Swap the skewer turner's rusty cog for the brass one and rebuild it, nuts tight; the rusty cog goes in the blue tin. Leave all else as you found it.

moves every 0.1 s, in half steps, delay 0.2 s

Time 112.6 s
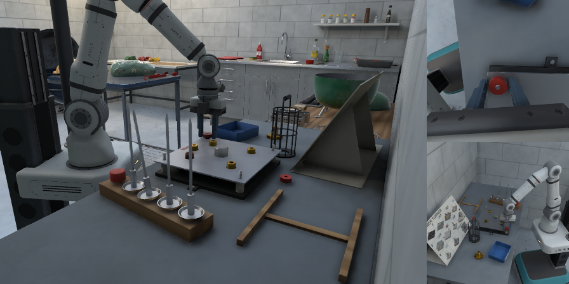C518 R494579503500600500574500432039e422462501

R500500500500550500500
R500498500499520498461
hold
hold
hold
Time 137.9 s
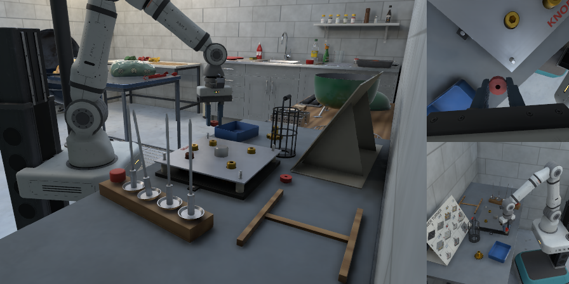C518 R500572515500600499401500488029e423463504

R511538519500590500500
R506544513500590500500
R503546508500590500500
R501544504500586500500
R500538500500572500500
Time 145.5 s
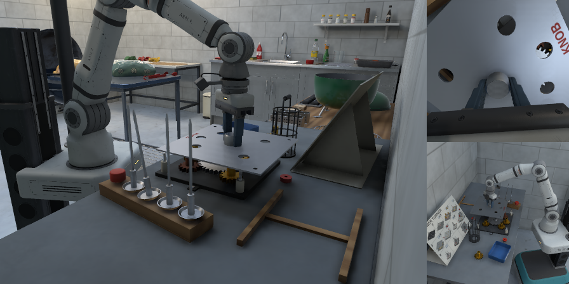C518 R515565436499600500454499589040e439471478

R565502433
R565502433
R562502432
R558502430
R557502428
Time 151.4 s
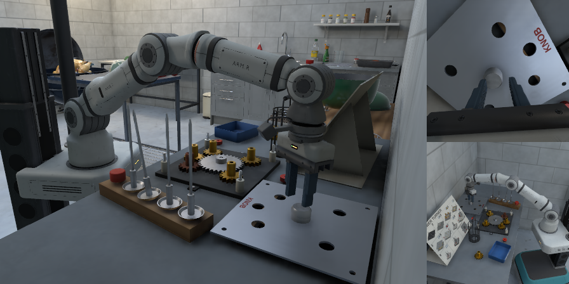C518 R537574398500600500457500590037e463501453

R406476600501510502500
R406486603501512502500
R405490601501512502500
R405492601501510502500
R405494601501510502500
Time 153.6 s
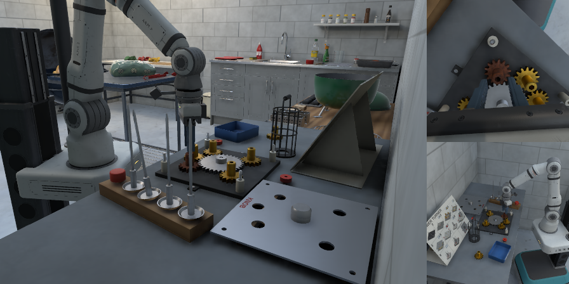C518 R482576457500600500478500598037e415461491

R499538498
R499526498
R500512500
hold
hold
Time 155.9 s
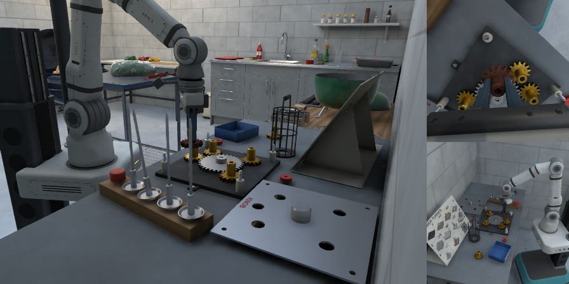C518 R486563467500600500479500598023e409460496

R546500607
R547506606
R547508606
R547508606
R548508608
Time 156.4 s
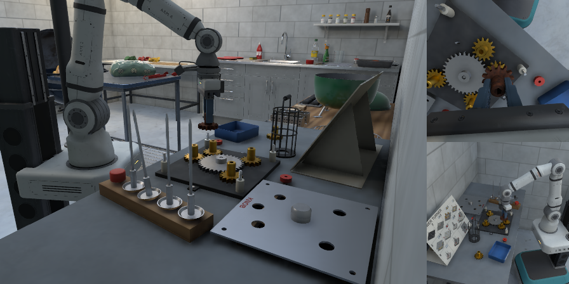C518 R498562494500600499479500598023e415461499

R548508608
R547508606
R547508606
R547510606
R546514604
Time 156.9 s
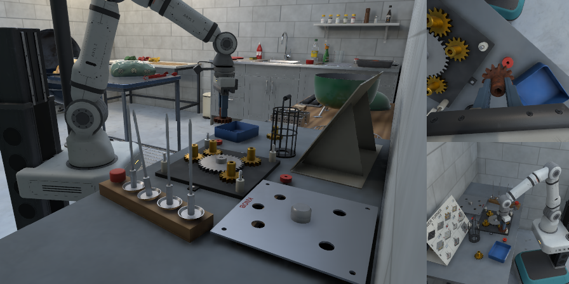C518 R509564519500600500479500598023e428464506

R543524599
R539532587
R527536559
R513532530
R504520509
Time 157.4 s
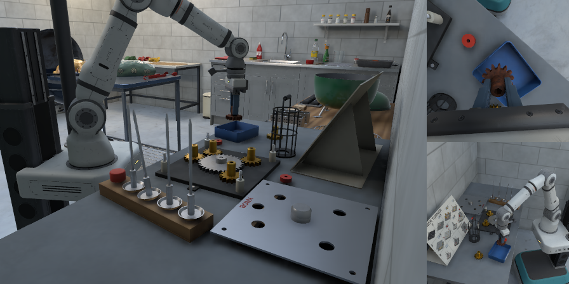C518 R520569544500600500478500598023e441471517

R502508503
R501502502
R500500500
hold
hold
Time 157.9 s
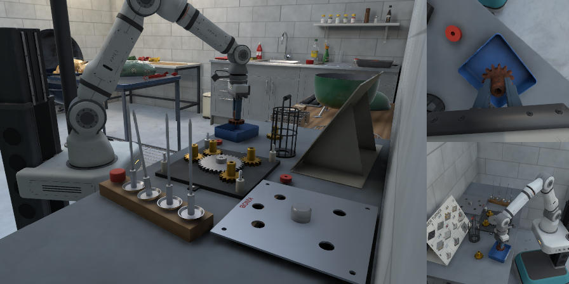C518 R521573546500600500479500598023e443472518

R500510500
R500522500
R500536500
R500540500
R499538498
R500532500
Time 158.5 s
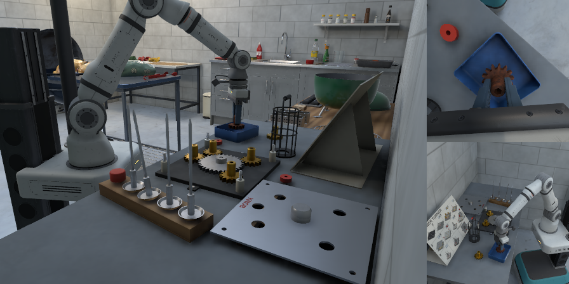C518 R521581546500600500479500598023e446474519

R500524500
R500516500
hold
hold
hold
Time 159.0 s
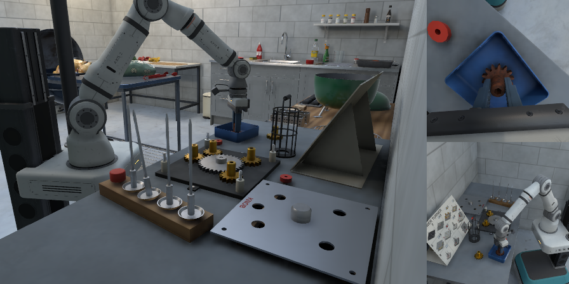C518 R522586546500600500479500598023e448476519

R500502500500500500513
hold
hold
hold
hold
hold
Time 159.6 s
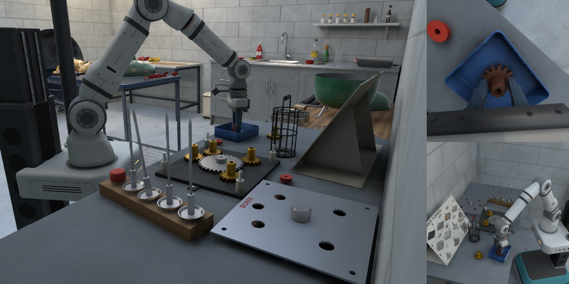C518 R522586546500600500479500598036e448476520

R500490500
R500478500
R500464500
R500456500
R512446499
R528444498
R557458494
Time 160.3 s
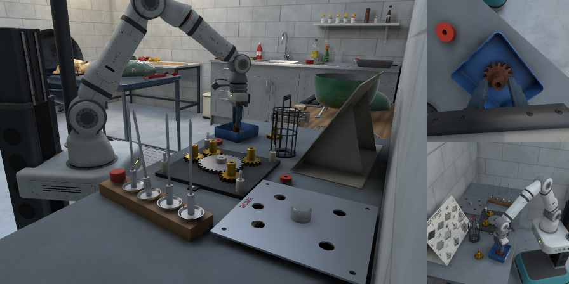C518 R522578546500600500479500598036e445474518

R585480492
R605504490
R611516491
R604520491
R587520492
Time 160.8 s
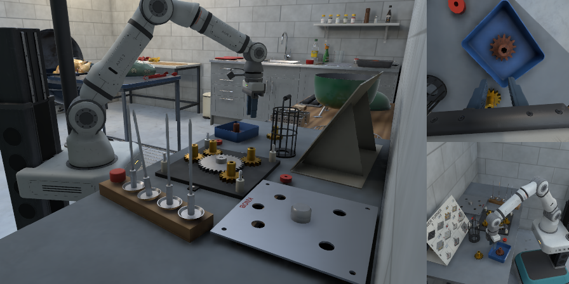C518 R544573544499600500479500598036e459484519

R561514494
R539508497
R520504498
R510502500
R503500500
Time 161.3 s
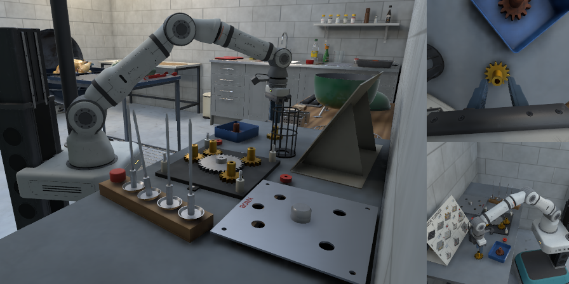C518 R559576542500600500479500598036e471495520

hold
hold
R500510500
R497524500
R497538500
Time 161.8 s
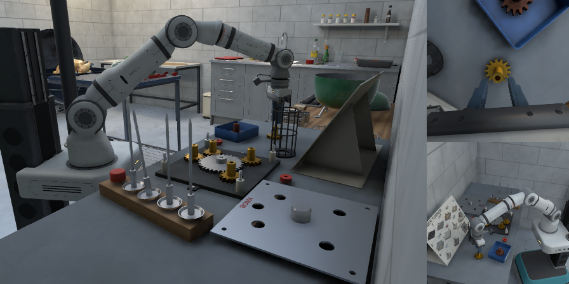C518 R559577542500600500479500598036e472496520

R497544500
R498540501
R498530501
hold
hold
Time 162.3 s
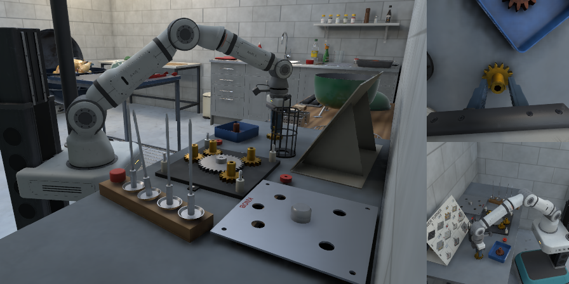C518 R559586543500600500479500598036e473498521

R500498500
R500500500500500500464
hold
hold
hold
hold
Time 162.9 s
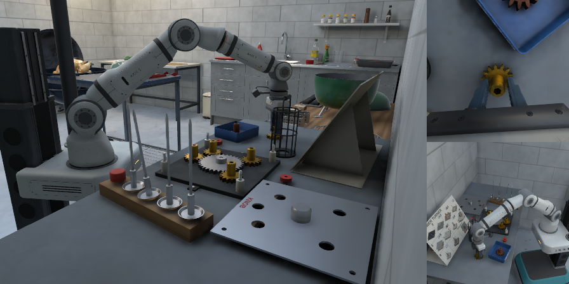C518 R559587543500600500479500598024e473498521

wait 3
R500492500
R499482498
R498458497500502500500
R493436493500504500500
R482418481500504500500
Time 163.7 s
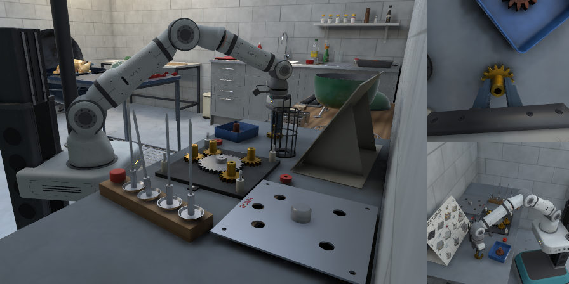C518 R559583542500600500479500598024e472497520

R468418464500506500500
R448440443500506500500
R436468430500506500500
R428486421500506500500
R426490415
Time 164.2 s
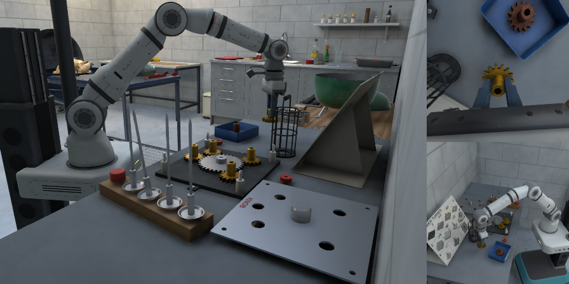C518 R549567532500600500484500599024e461483514

R425492413498504501500
R423492415498506501500
R424492416498506501500
R424492416500504500500
R424492416500506500500
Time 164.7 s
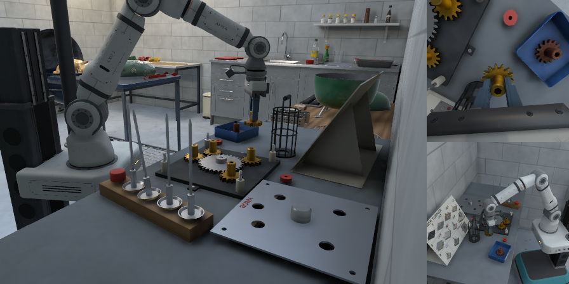C518 R527565507500600500489500599024e443471504

R424492416
R424492416498506501500
R426494415
R426494415498506501500
R426492415501506502500
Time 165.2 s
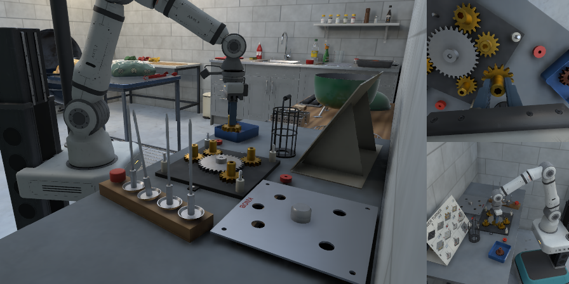C518 R509564488500600500493500600024e426464497

R424492416501506502500
R426494415498504501500
R428502418498504501500
R436514425498506501500
R451540444498506501500
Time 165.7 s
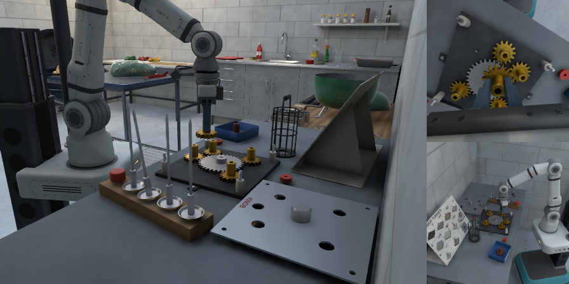C518 R488564464500600501498499600024e413461494

R468560461498504501500
R486558480500504500500
R496542491
R499522498
R500510500
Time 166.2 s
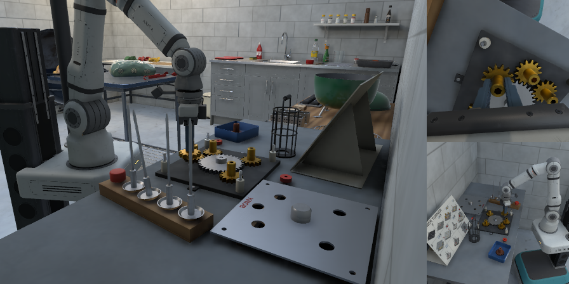C518 R482576457500600500502500600024e415461491

R500502500
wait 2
R500500500
R501504502
R501508502
R498510501
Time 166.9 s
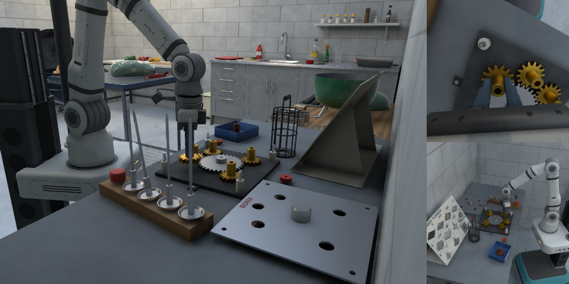C518 R482577457500600500502500600024e416462490

R498510501
R500510500
R500508500
R500508500
R500510500
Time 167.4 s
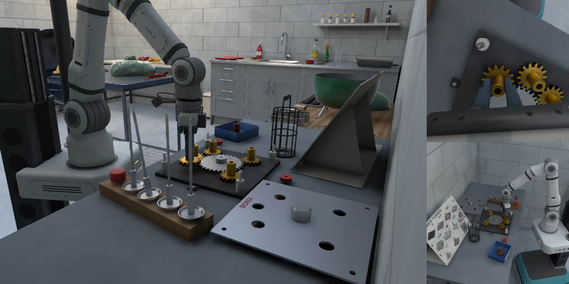C518 R482580457500600500502500600024e418462490

R500510500
R500508500
R500508500
R500508500
R500510500
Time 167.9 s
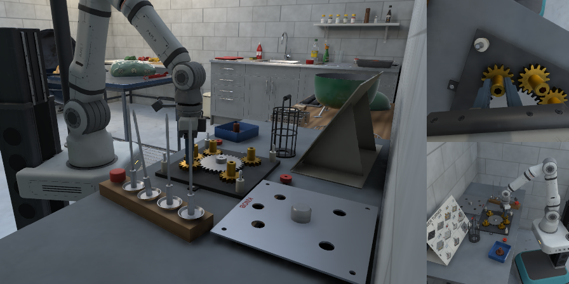C518 R482583457500600500502500600024e420463489

R500508500
R500498500
hold
hold
hold
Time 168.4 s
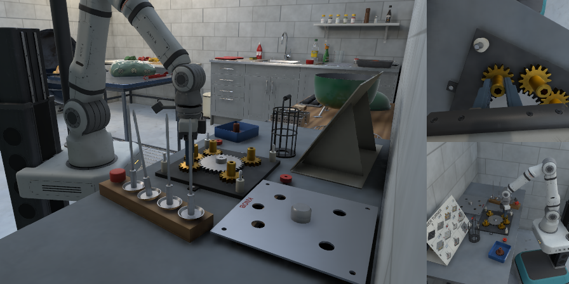C518 R482584457500600500502500600024e420463489

hold
hold
R500500500500500500513
hold
hold
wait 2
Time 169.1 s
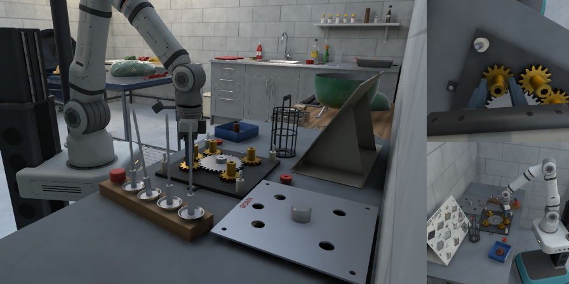C518 R482584457500600500502500600036e420463489

hold
R500490500
R500478500
R500466500
R502454499500500500516
R511438488
R527428472
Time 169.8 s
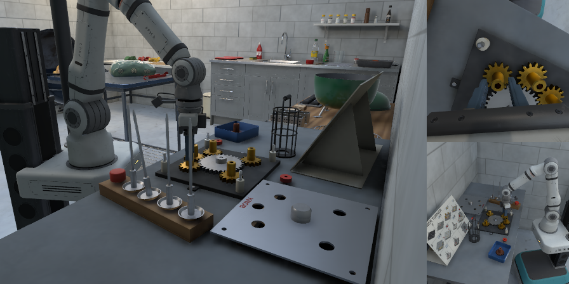C518 R482576457500600500502500600036e416462491

R553440443
R576464420
R589490404
R592504401
R594514400
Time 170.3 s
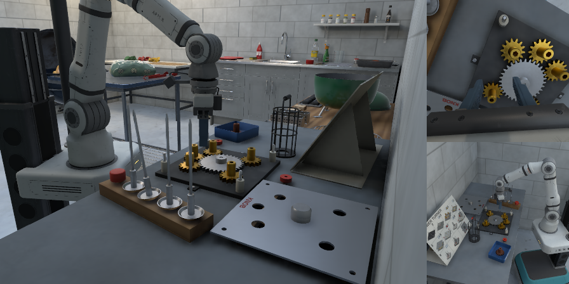C518 R499565439500600501502499600052e425465484

R594522400
R594528400
R594530400
R594530400
R592530401
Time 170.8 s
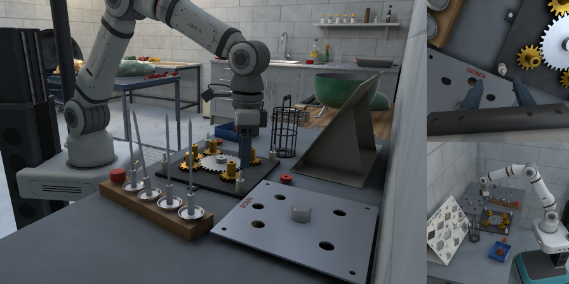C518 R521570416499600501502499600052e449481465

R585528409
R576524420
R555518442
R534512462
R518506480
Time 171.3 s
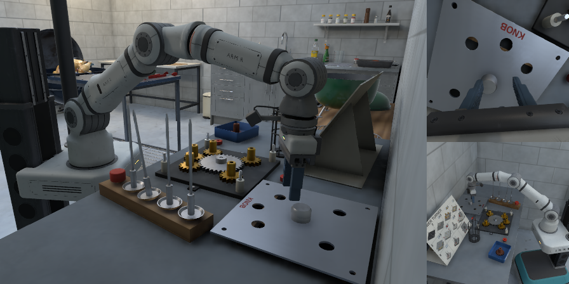C518 R541577394499600501502499600052e467509449

R509502491
R503500498
hold
R500500500
hold
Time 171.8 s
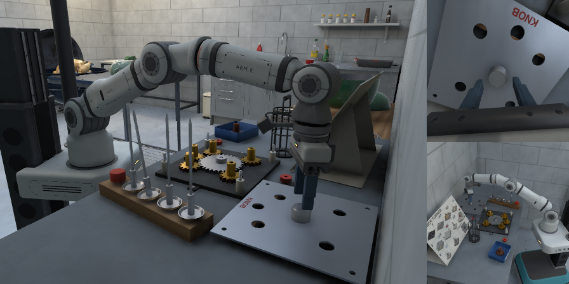C518 R543578391500600500502500600052e469514447

R500502500
R500518500
R500536500
R500546500
R500540500
R499524498
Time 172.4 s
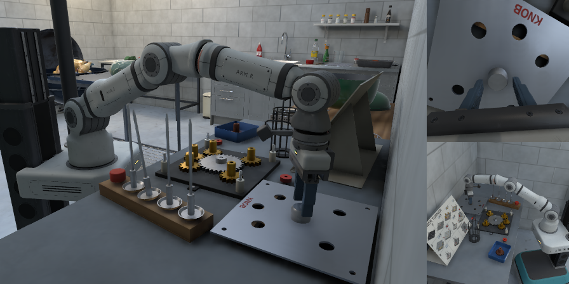C518 R543584391500600500502500600052e469515447

hold
hold
R498500501500500500460
R500500500500500500460
R500498500500500500460
hold
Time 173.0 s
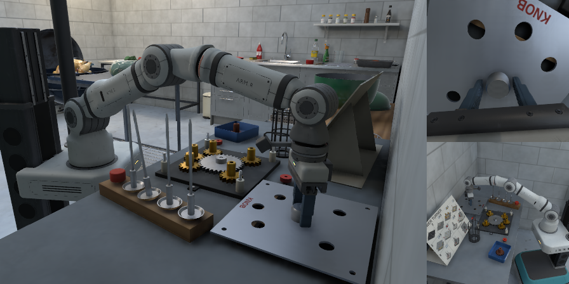C518 R543587391500600500502500600052e469516447

R500500500500500500460
R500500500500500500490
R500500500500500500490
R500500500500500500490
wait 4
R500494500
R500484500
R500458503
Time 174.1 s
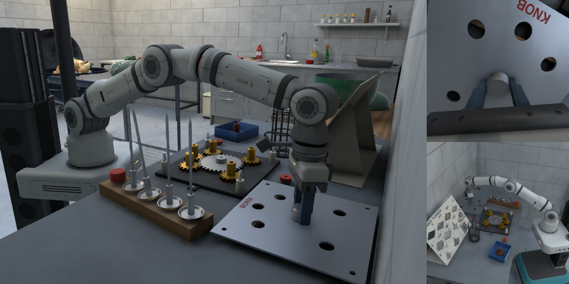C518 R543587391500600500502500600039e469516447

R499428506
R500406510
R500408517
R497434534
R492466552
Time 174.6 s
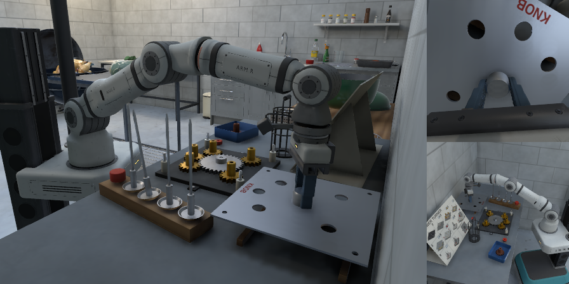C518 R543571393500600500502500600039e469512448

R482484569
R467486579500498500500
R450486582
R442488577
R438490572
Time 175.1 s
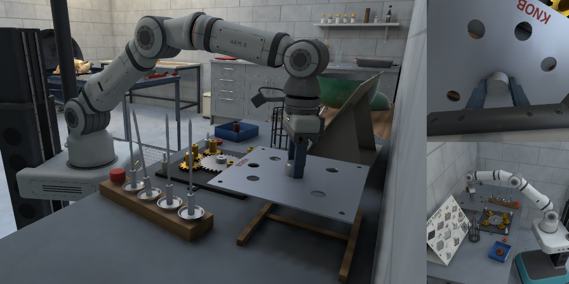C518 R539567408500600500501500600039e460493460

R434488570
R434488570
R434488570
R434490570
R436488572
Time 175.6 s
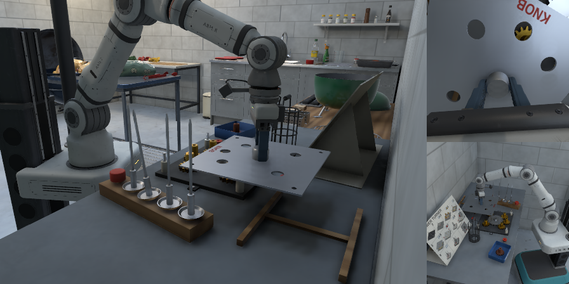C518 R523566427500600500501500600039e445476473

R441488576
R447488578
R458490583
R469492585
R482502579
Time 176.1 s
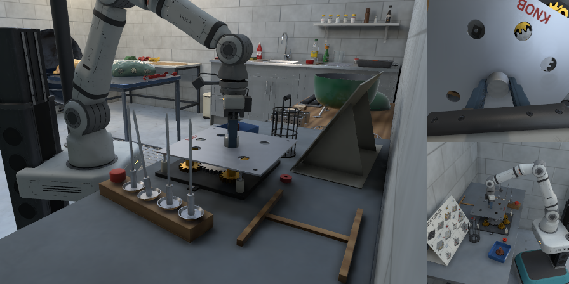C518 R507565449500600500501500600039e430466485

R491512567
R497524541
R500528517
R501520504
R501506502
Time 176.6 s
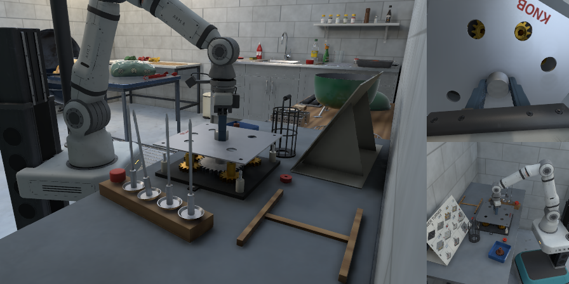C518 R504569463500600500501500600039e428465490

R498496501
hold
hold
hold
R500496500
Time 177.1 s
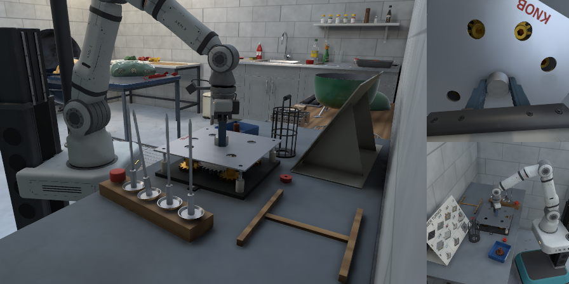C518 R504572463500600500501500600039e429465489

R500500500
R501502502
R501504502
R500504500
R500506500
R500506500
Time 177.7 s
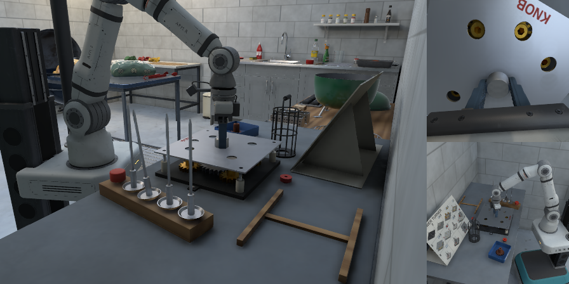C518 R505574463500600500501500600039e430466489

R500506500
R497504500
R497504500
R500504500
R500506500
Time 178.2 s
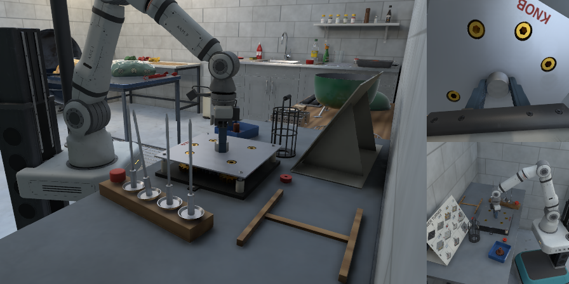C518 R505577463500600500501500600039e431466489

R500506500
R498504501
R498504501
R498506501
R500506500
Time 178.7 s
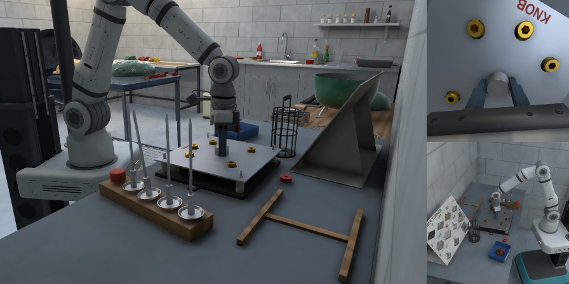C518 R505579463500600500501500600039e433467488

hold
hold
R500494500
hold
hold
hold
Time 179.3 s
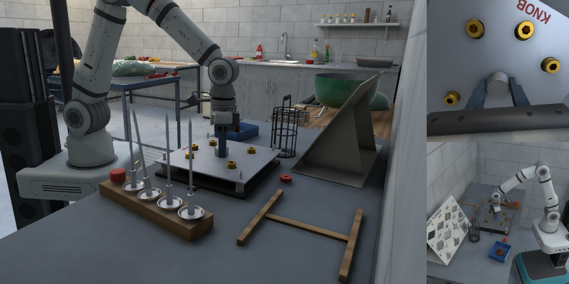C518 R505580463500600500501500600039e433467488

hold
hold
R500500500500500500513
hold
hold
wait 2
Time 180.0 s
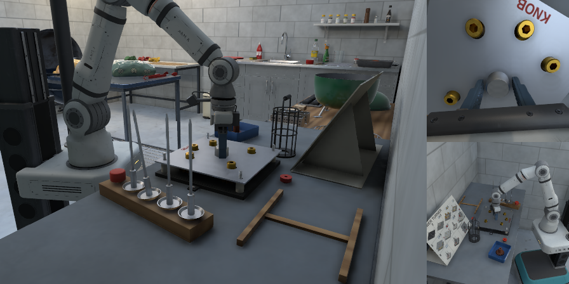C518 R505580463500600500501500600052e433467488

hold
R497490500
R497480500
R500470500
R503464500500500500489
R515462494
R531466485
